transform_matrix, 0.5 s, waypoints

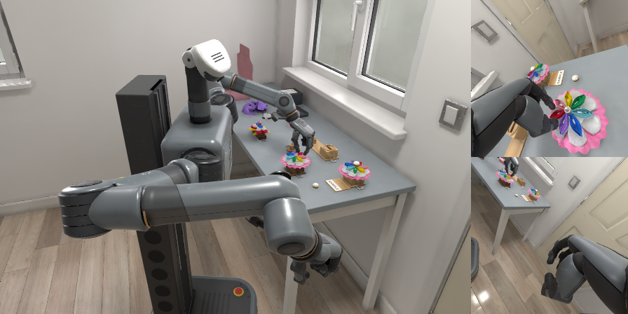R 343 -405 203, -1 0 -100, 74 67 -1, 8, tips 17 29 108, 25 63 109, 6 44 75, -13 40 67. L 402 354 86, 0 0 -100, -89 46 0, 8, tips 17 -30 123, 25 -64 125, 6 -44 74, -13 -40 66. Base. Camera 235 -897 757, -8 87 -49, 100 8 -1
right matrix: -0.673 0.739 -0.007 0.343 0.739 0.673 -0.001 -0.405 0.004 -0.005 -1.000 0.203; gripper: 0.008; thumb: 0.017 0.029 0.108; index: 0.025 0.063 0.109; middle: 0.006 0.044 0.075; ring: -0.013 0.040 0.067
left matrix: -0.465 -0.886 0.002 0.402 -0.886 0.465 -0.004 0.354 0.003 -0.003 -1.000 0.086; gripper: 0.008; thumb: 0.017 -0.030 0.123; index: 0.025 -0.064 0.125; middle: 0.006 -0.044 0.074; ring: -0.013 -0.040 0.066
base: 0.000 0.000 0.000

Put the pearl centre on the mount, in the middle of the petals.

right index: 0.026 0.063 0.109; ring: -0.013 0.040 0.066
left matrix: -0.472 -0.881 0.002 0.404 -0.881 0.472 -0.004 0.355 0.003 -0.003 -1.000 0.104
